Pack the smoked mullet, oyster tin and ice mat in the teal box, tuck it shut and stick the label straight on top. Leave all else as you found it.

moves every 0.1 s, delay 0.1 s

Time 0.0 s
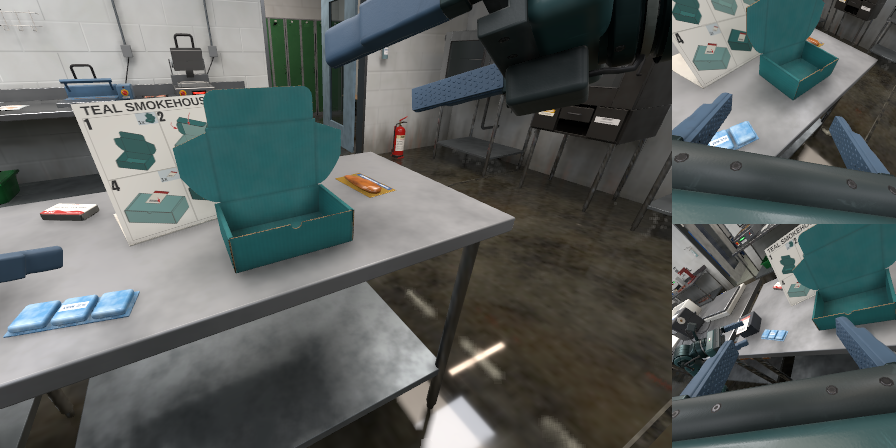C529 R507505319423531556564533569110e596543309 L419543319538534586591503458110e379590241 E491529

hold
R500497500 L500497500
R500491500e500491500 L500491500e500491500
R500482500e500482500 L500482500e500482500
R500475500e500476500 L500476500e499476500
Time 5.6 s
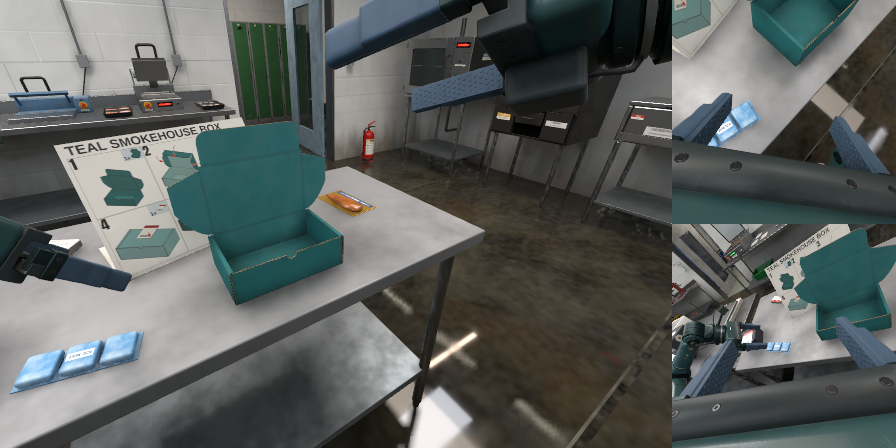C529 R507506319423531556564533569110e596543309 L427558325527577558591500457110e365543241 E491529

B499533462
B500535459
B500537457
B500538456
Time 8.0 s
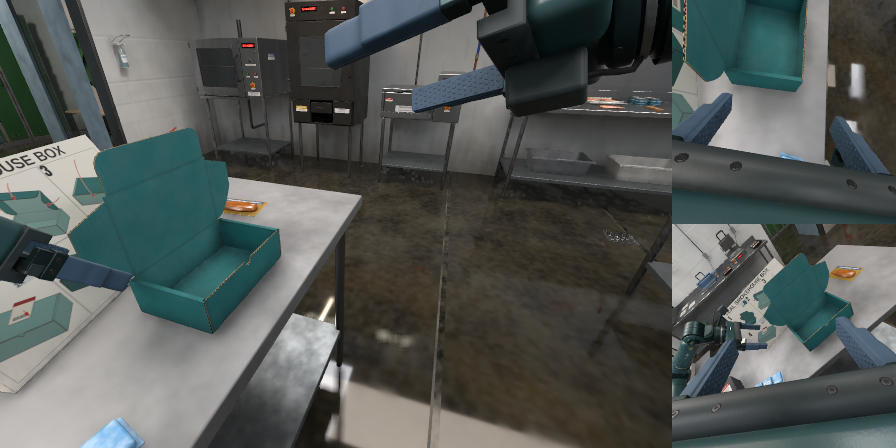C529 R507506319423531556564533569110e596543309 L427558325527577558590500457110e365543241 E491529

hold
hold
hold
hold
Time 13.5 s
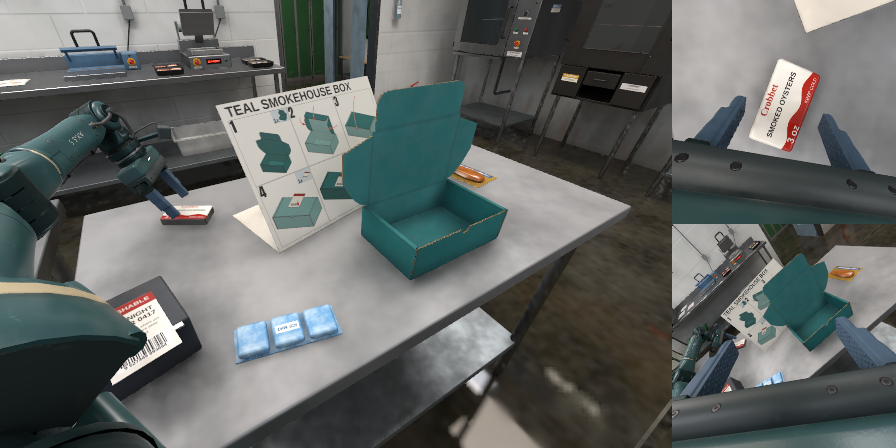C535 R563503292479531593594533510110e625541227 L410599402543590508518500402082e403549324 E531536

L505516501
L503509501
L501503500
hold
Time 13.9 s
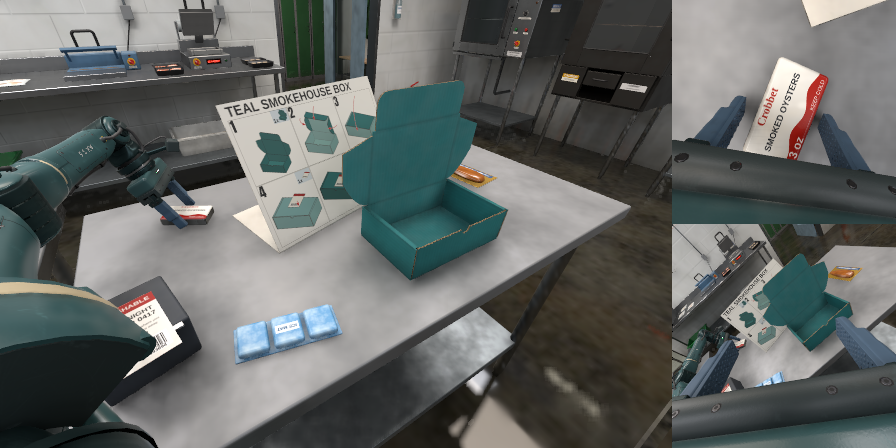C535 R563503292479531593594533510110e625541226 L412603402543590508518500402082e403550324 E531536

L500499500500500500460
L500500500500500500460
L500500500500500500460
L500500500500500500460
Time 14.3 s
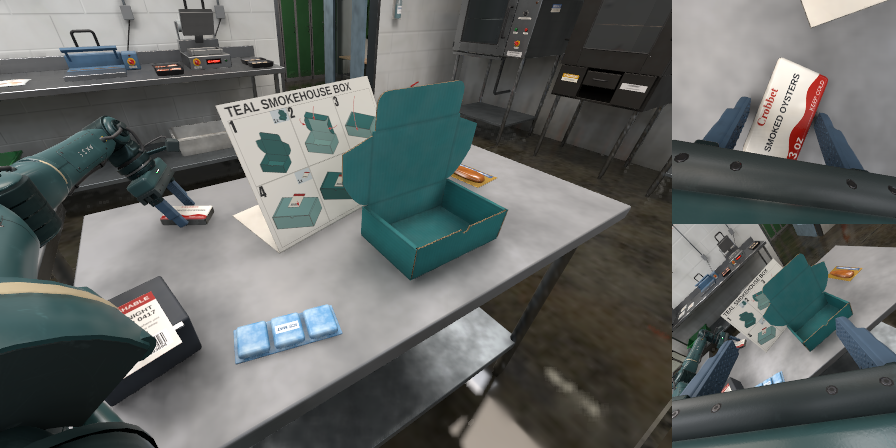C535 R563503292479531593594533510110e625541227 L412603402543590508518500402063e403550324 E531536

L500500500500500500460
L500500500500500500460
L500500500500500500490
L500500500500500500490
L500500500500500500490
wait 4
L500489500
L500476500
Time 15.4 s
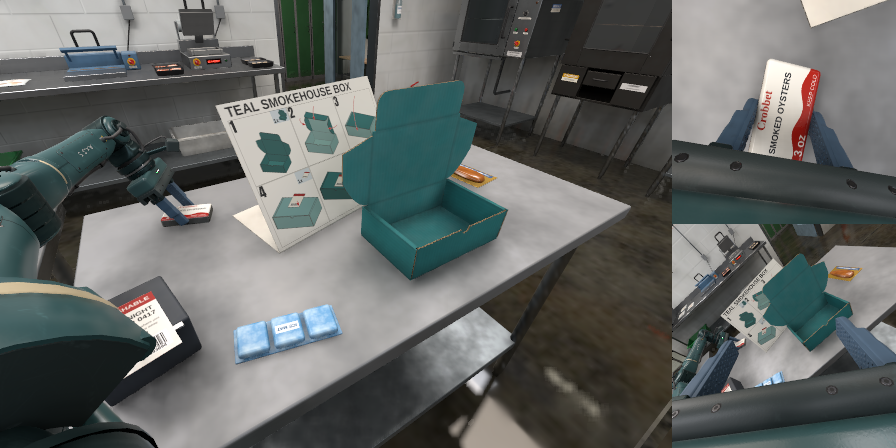C535 R563503292479531593594533510110e625541226 L412603402543590508518500402057e403550324 E531536

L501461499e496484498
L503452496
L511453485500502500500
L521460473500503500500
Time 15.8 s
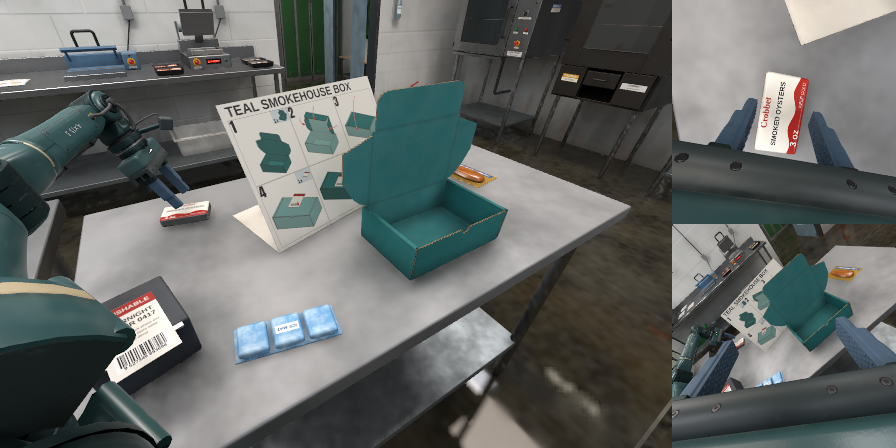C535 R563503292479531593594533510110e625541227 L413586401543590508518500402056e399544322 E531536

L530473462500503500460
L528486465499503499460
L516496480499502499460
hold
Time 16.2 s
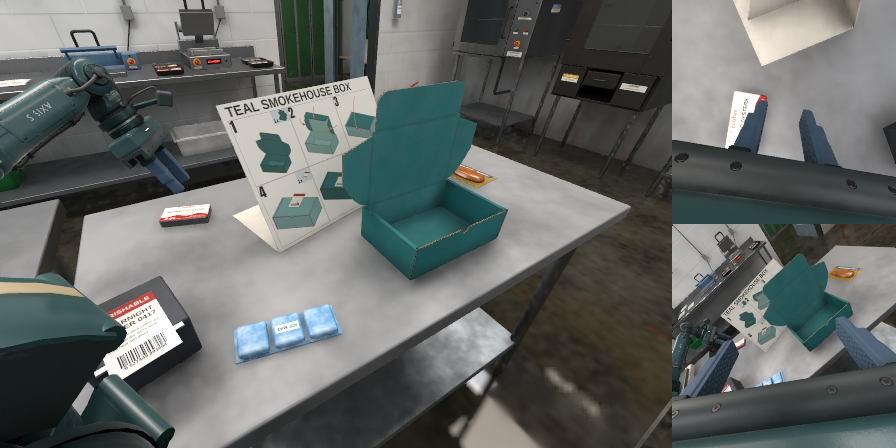C535 R563503292479531593594533510110e625541227 L423576388543590507514501401028e390543311 E531536

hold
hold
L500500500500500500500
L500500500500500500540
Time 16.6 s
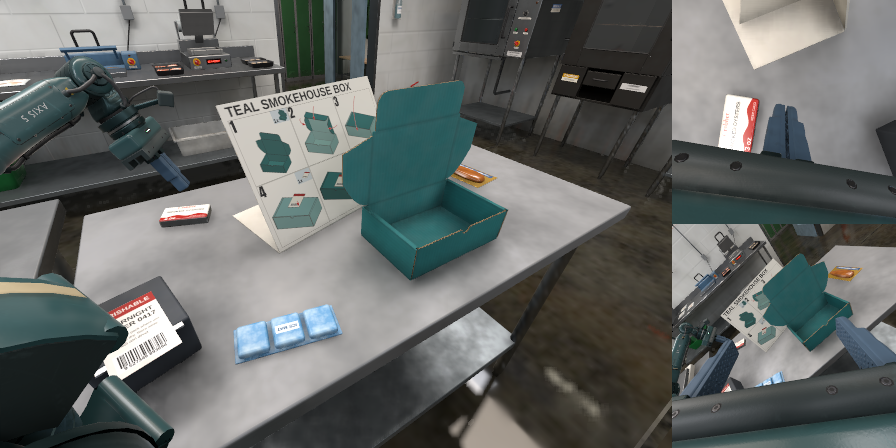C535 R563503292479531593594533510110e625541227 L423576388543590506514500401000e390543311 E531536

L494502505500499500540
L486505512500497500540
L476509522500495500540
L467511531500492500540
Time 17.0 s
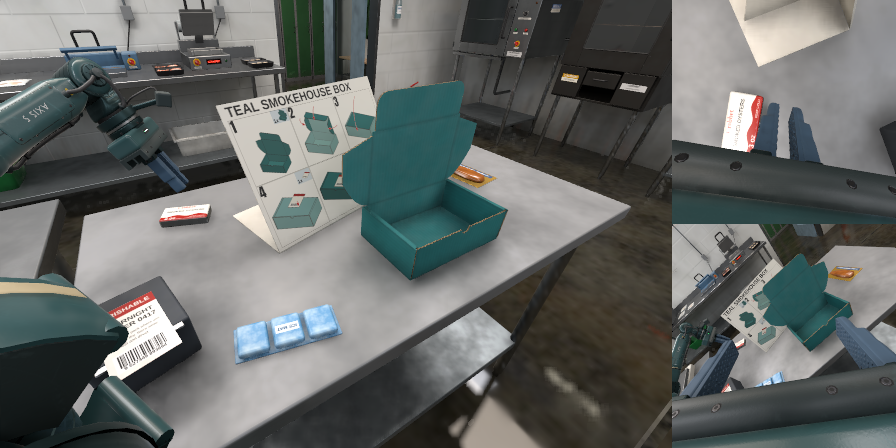C535 R563503292479531593594533510110e625541227 L420577391543590508517500401022e392543314 E531536

L468511530500492500540
L475509523500494500540
L485505514500497500538
hold
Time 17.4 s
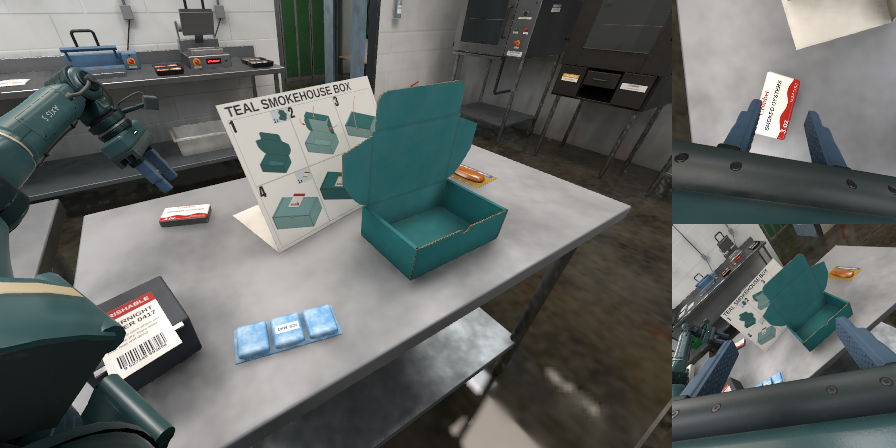C535 R563503292479531593594533510110e625541226 L408581402543590511526499403058e402543324 E531536

hold
L499500500
hold
L501507500
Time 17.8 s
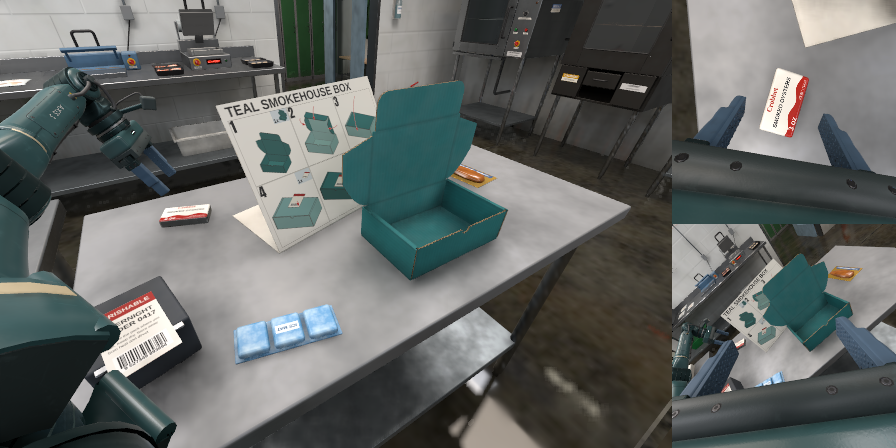C535 R563503292479531593594533510110e625541227 L407582403543590511526500403082e403543325 E531536

L502515499
L503526498
L504534498501501500500
L506535498
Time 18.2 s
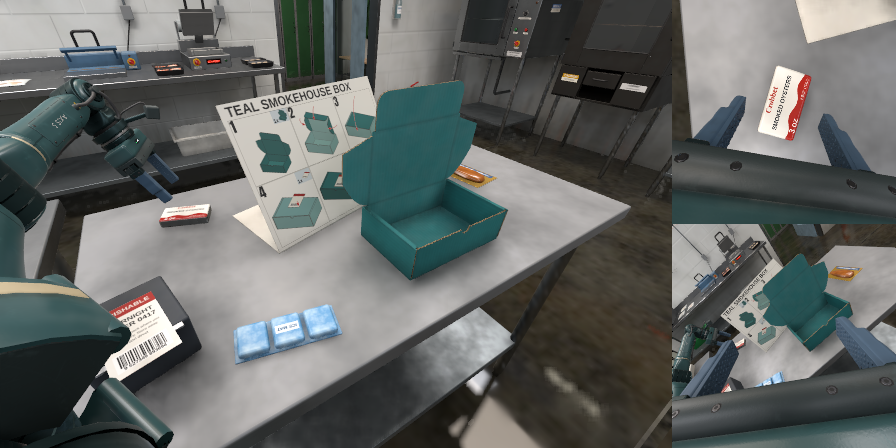C535 R563503292479531593594533510110e625541227 L408590402543590511526500403082e400546322 E531536

L506529499500501501500
L506522501
L505517502
L503511501
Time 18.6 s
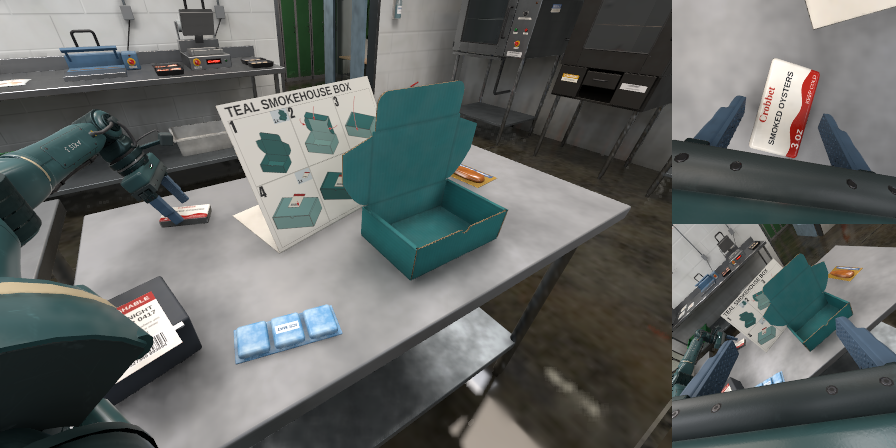C535 R563503292479531593594533510110e625541226 L410601402542590511524500403082e400549322 E531536

hold
hold
L500500500500500500460
L500500500500500500460
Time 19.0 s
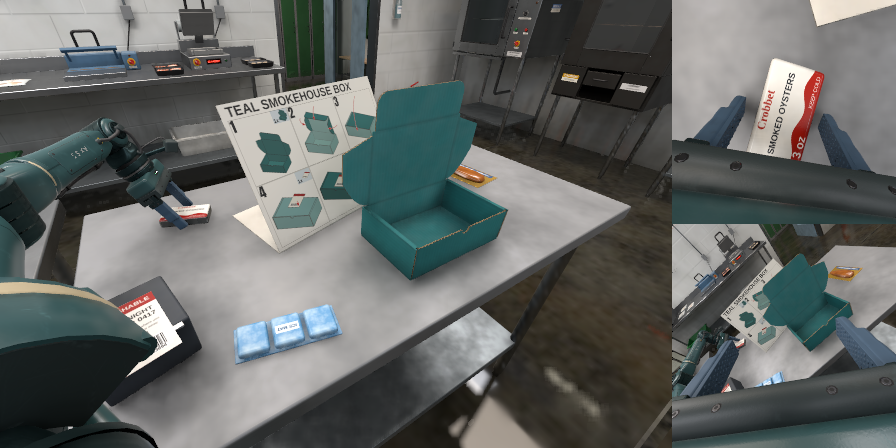C535 R563503292479531593594533510110e625541227 L411603402542590511525500403082e400550322 E531536

L500500500500500500460
L500500500500500500460
L500500500500500500460
L500500500500500500490
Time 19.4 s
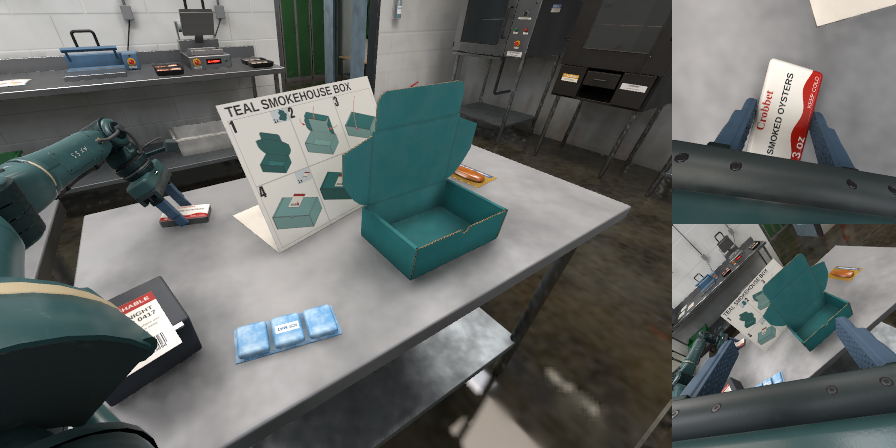C535 R563503292479531593594533510110e625541227 L411603402542590511525500403058e400550322 E531536

L500500500500500500490
L500500500500500500490
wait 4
L500489500
L500476499
L501460499
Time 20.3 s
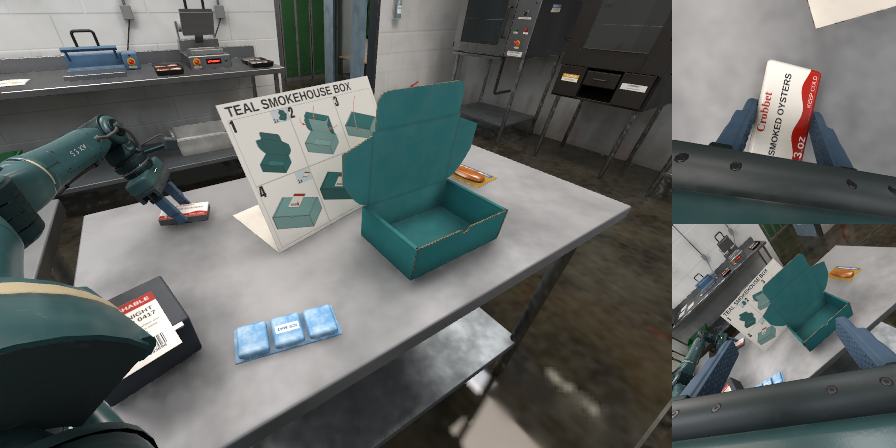C535 R563503292479531593594533510110e625541226 L411599402542590511525500403057e400548321 E531536

L503451496500501499500
L512453486500502499500
L522460474500503500500
L531472462500504500500
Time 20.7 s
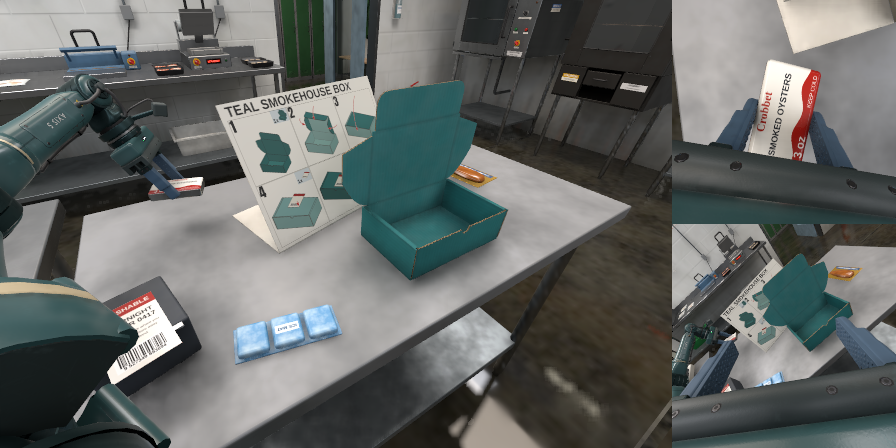C535 R563503292479531593594533510110e625541226 L416580396542590510523501403057e395544317 E531536

L537482455499506499500
L539489452499506499500
L540489451499506499500
L541489451499506499500e486497477
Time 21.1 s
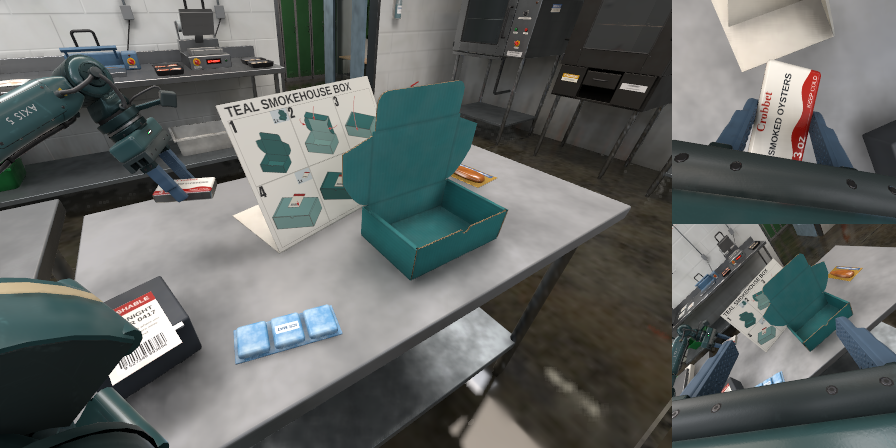C535 R563503292479531593594533510110e625541227 L431574377543590507515501401057e385541303 E531536

L541489451499506499500e489501481
L541489451499506499500
L541488451499507499500
L543489452499507500500
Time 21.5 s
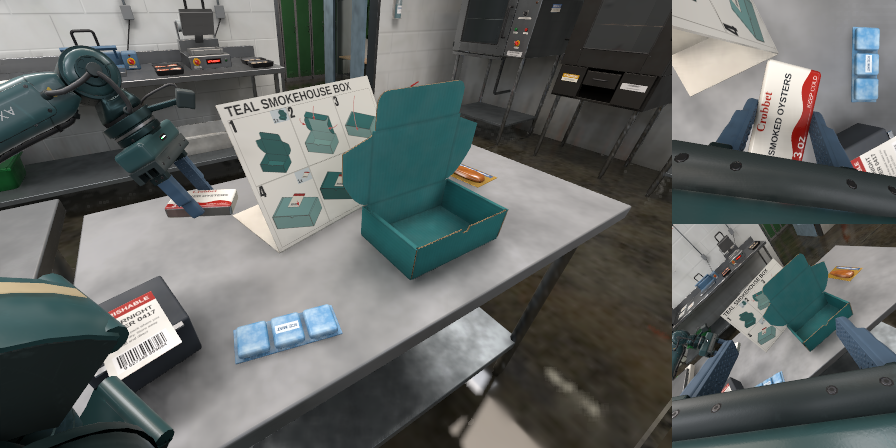C535 R563503292479531593594533510110e625541227 L448569357544590503506500400057e381541297 E531536

L545489457499506500500
L550489468499505499500
L557489480500505499500
L559491497
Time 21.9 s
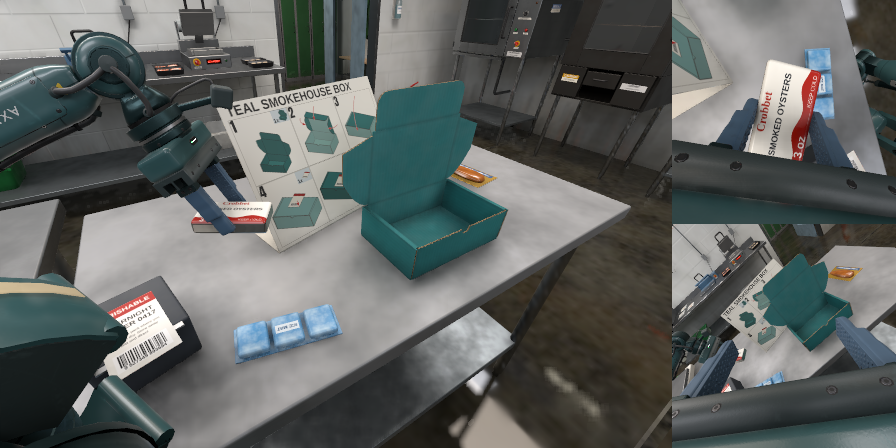C535 R563503292479531593594533510110e625541227 L468564343544590500499500400057e385541304 E531536

L556494510499502500500
L545496514e536501540
L532497511e525499526
L516497506
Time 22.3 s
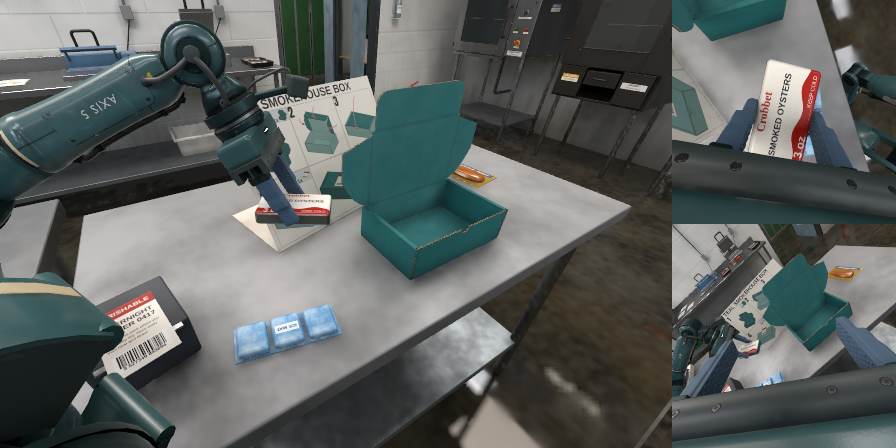C535 R563503292479531593594533510110e624541226 L487563347544590498497499400057e399542321 E531536

hold
hold
hold
hold
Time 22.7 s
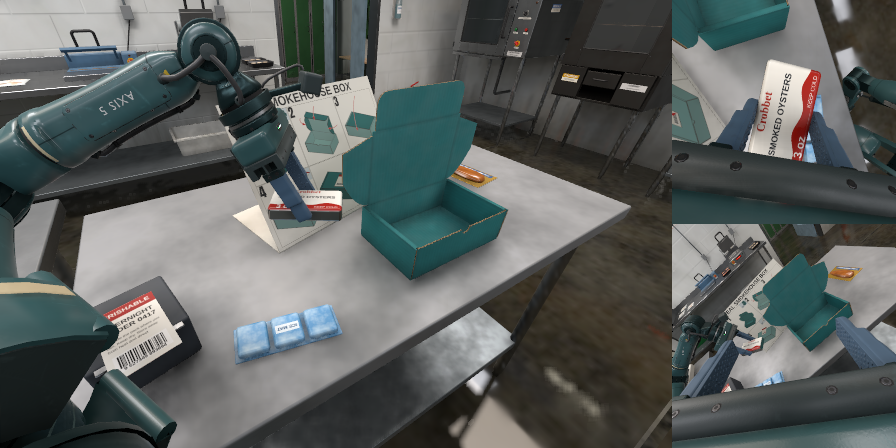C535 R563503292479531593594533510110e625541227 L489562347544590498497500400057e400542322 E531536

B501499502
B502496504
B503493508
B504490511
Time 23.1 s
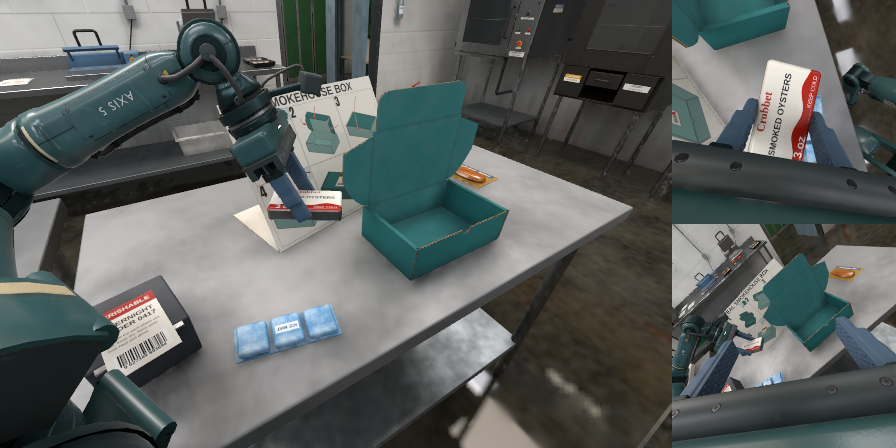C535 R563503292479531593594533510110e625541226 L489562347544590498497500400057e400542322 E531536

B505488515
B506486518
B507483521
B508480524
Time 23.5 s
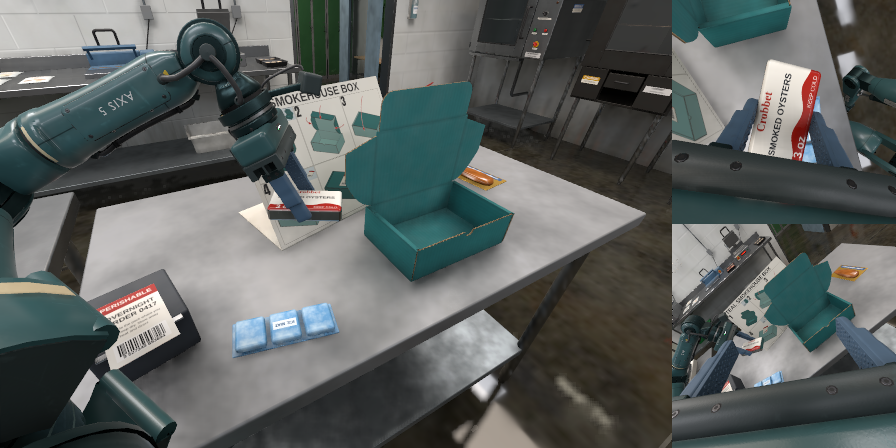C535 R563503292479531593594533510110e625541226 L489562347544590498497500400057e400542322 E531536

B510478527
B511476530
B512474532
B513471535
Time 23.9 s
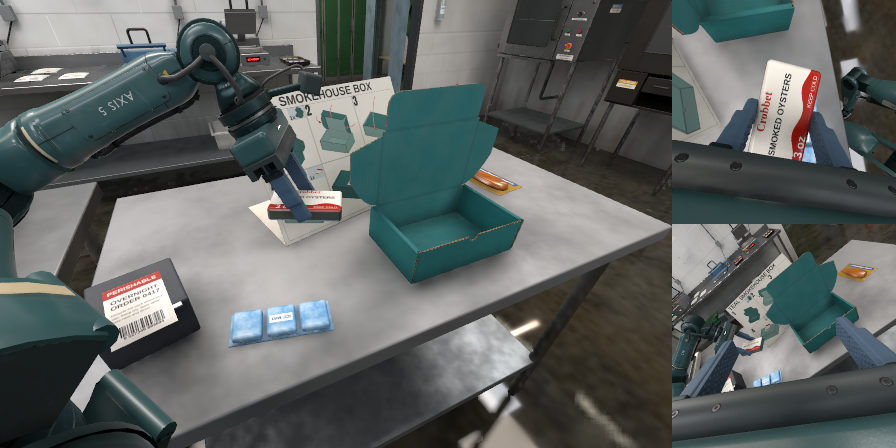C535 R563503292479531593594533510110e625541226 L489562347544590498497500400057e400542322 E531536

B514469537
B515468540
B515466542
B516465544
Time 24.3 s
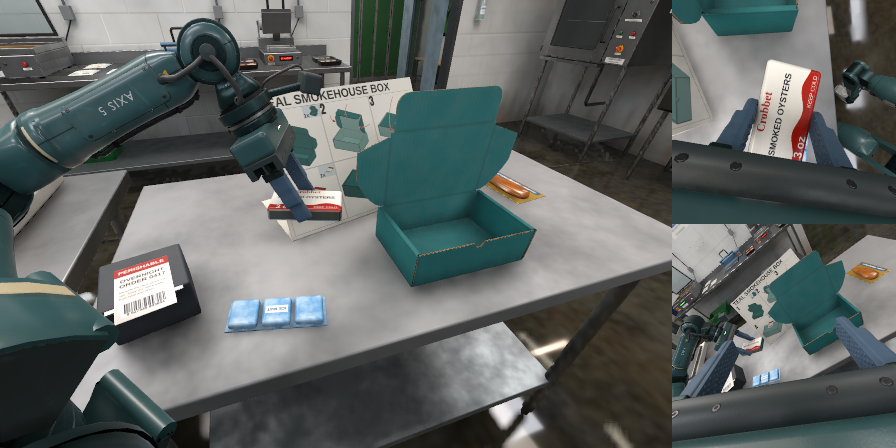C535 R563503292479531593594533510110e625541226 L489562347544590498497500400057e400542322 E531536

B517463545
B517463546
B518461547
B518461549
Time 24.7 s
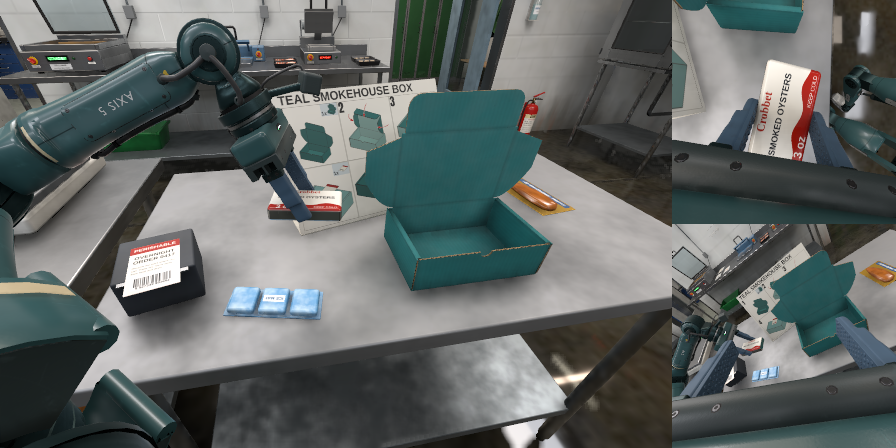C535 R563503292479531593594533510110e625541227 L489562347544590498497500400057e400542322 E531536

B519460550
B519459550
B519458550
B519459550
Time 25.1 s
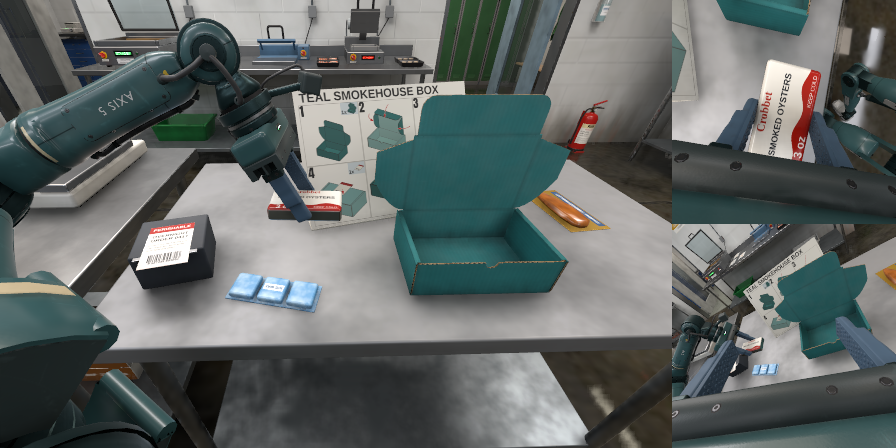C535 R563503292479531593594533510110e624541227 L489562347544590498497500400057e400542322 E531536

B519459551
B519460550
B519460550
B519461549
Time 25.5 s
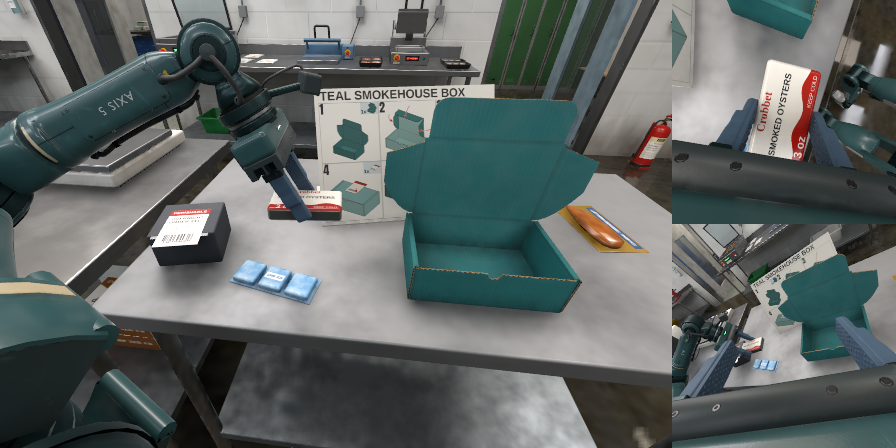C535 R563503292479531593594533510110e625541227 L489562347544590499497500400057e400542322 E531536

B518462547
B517463545
B516464544
B516465543
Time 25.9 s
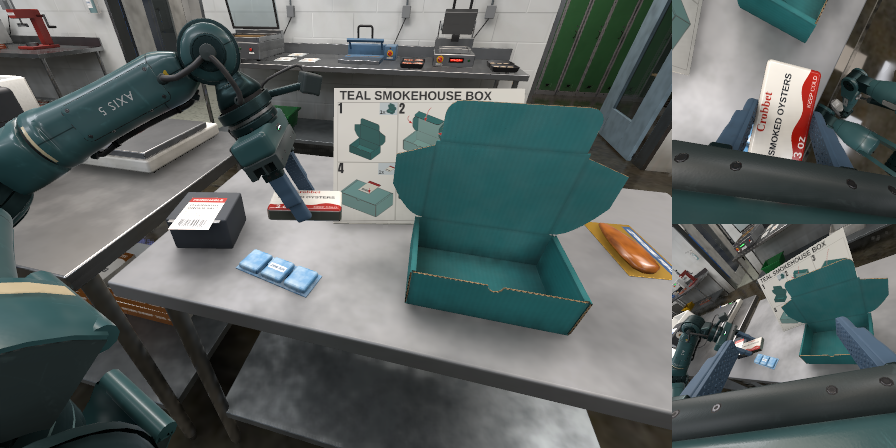C535 R563503292479531593594533510110e625541227 L489562347544590498497500400057e400542322 E531536

B515467541
B515468540
B513470537
B512472534
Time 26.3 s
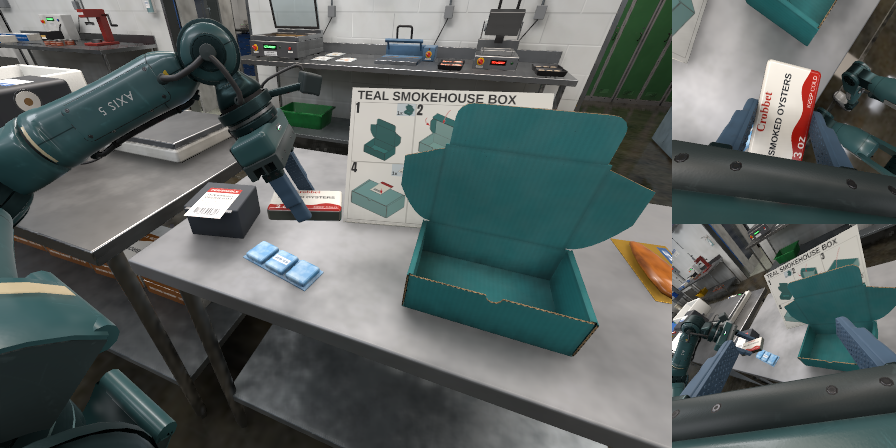C535 R563503292479531593594533510110e624541226 L488562347544590498497500400057e400542322 E531536

B511474531
B511476529
B510479526
B509481524
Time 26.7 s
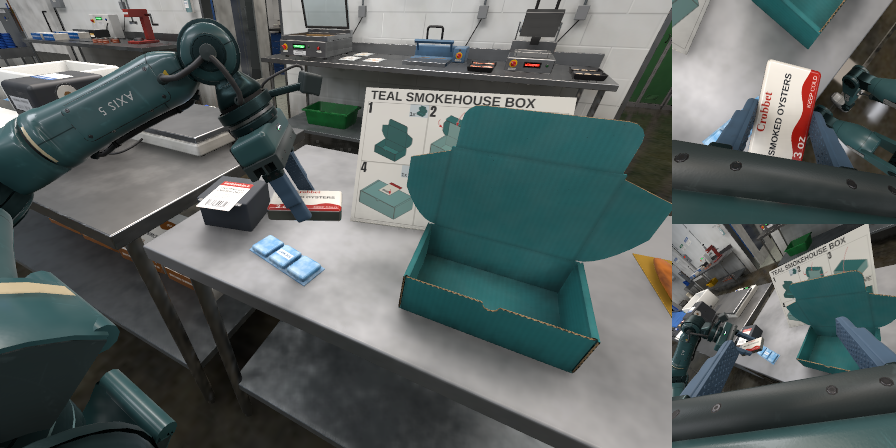C535 R563503292479531593594533510110e624541227 L488562347544590498497500400057e400542322 E531536

B507483521
B506486517
B505488514
B504491511
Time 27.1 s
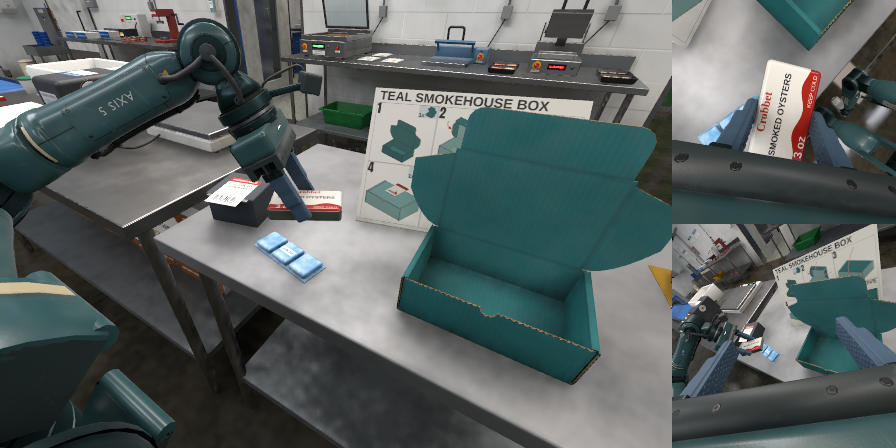C535 R563503292479531593594533510110e625541227 L489562347544590498497500400057e400542322 E531536

B502494508
B501497504
hold
hold
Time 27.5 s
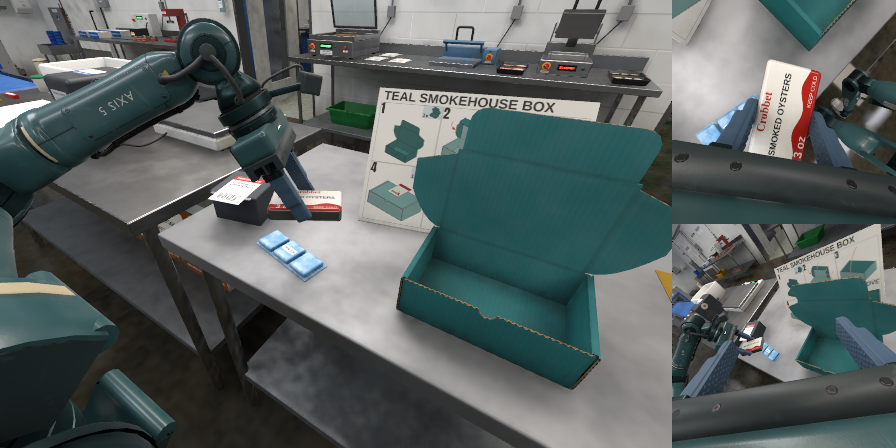C535 R563503292479531593594533510110e625541226 L489562347544590498497500400057e400542322 E531536

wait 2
E492500
E468500
E437500
E411500
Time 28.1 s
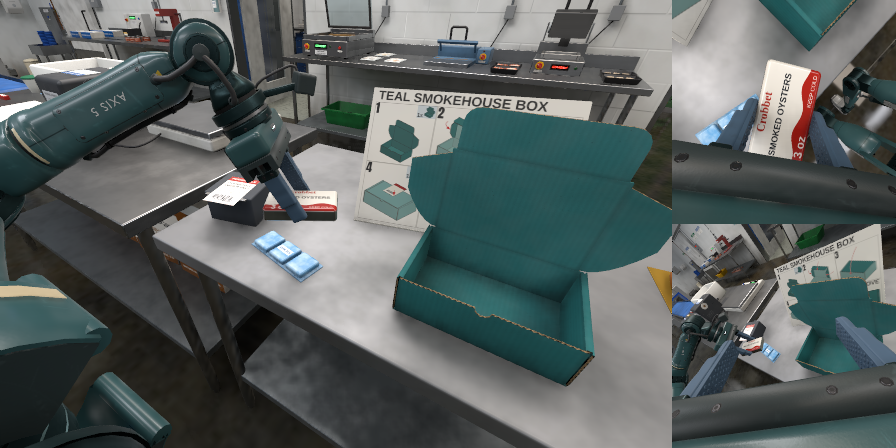C535 R559503296473531591593533516110e625541234 L481562347544590501503500400057e395542316 E528536

E406500
E424500
hold
hold
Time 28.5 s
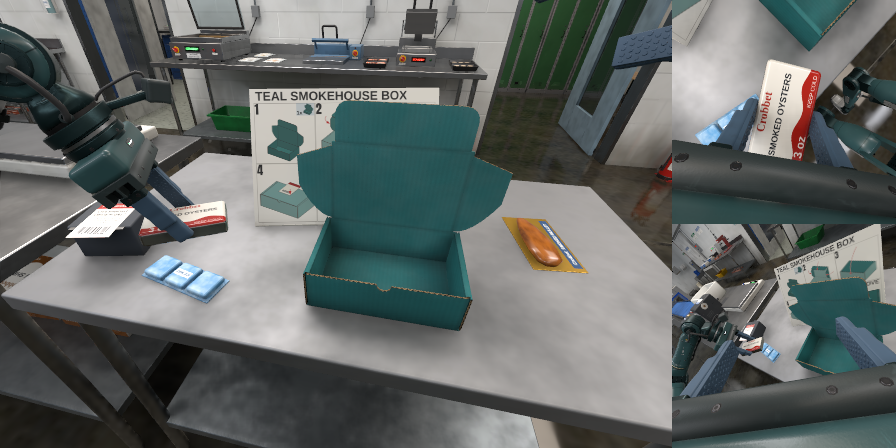C535 R533503313443531576581533548110e615541278 L442562333541590516538500408057e371542274 E507536

hold
hold
hold
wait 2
R506507506498501499463
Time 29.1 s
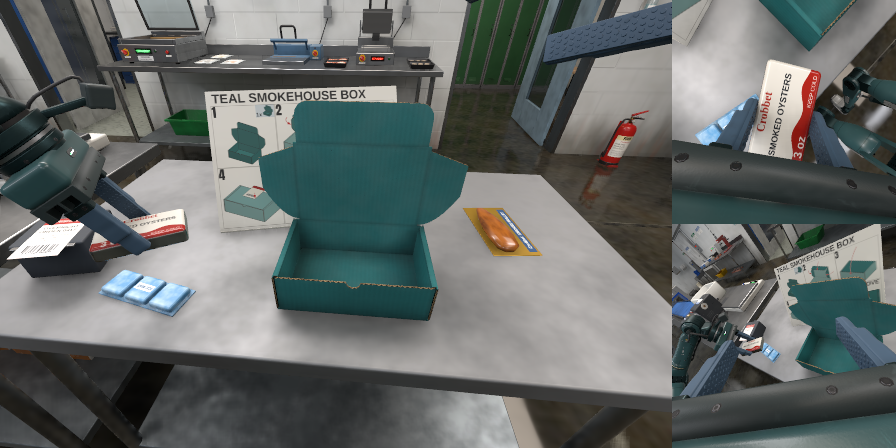C535 R529503315440531573579533551110e613541283 L437562331540590518542500409057e369542269 E505536

R512516513496502497500
R520527522494504495500
R526535528493505493500
R530540532491506492500
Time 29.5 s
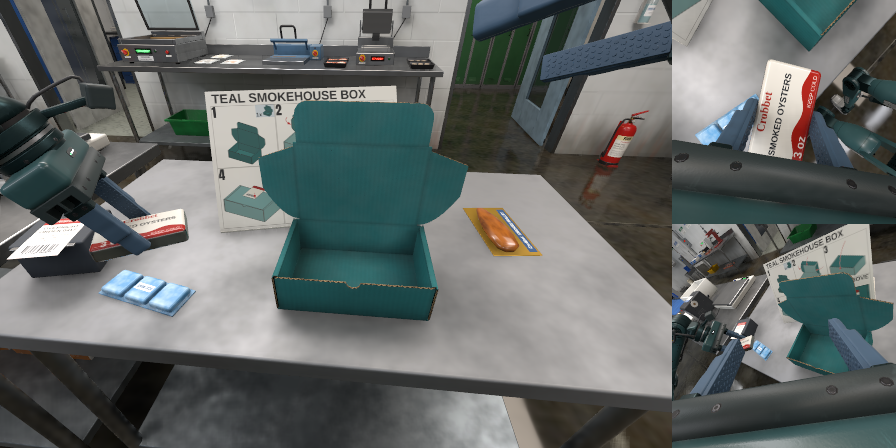C535 R535511321444539573583532546086e617547279 L437562331540590518542500409057e369542269 E505536

R532542534490507492500
R532541533491507492500
R532542533491507491500
R532541533491506491500
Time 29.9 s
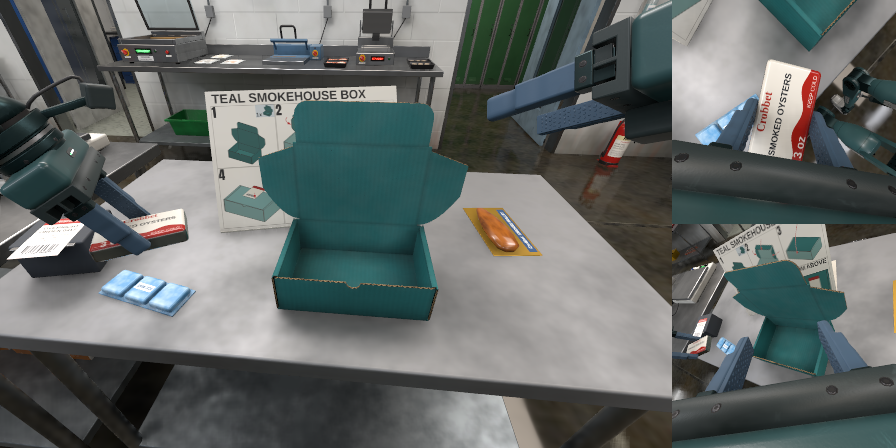C535 R548529335457555572590527534073e620553273 L437562331540590518542500409057e369542269 E505536

R532541534491506492500
R532541533491507492500
R531541533491507492500
R531540533491507492500
